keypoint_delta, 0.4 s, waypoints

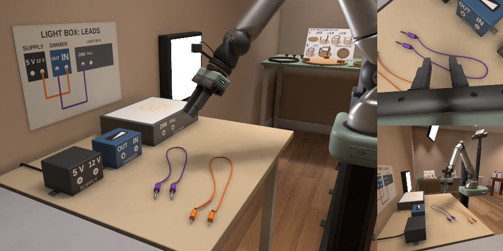R 4 255 852, -57 78 -26, -40 1 92, 28. Base. Camera 1220, 0 33 94, 100 0 0

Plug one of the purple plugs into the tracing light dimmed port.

R430544495562488444527493417 B500500500
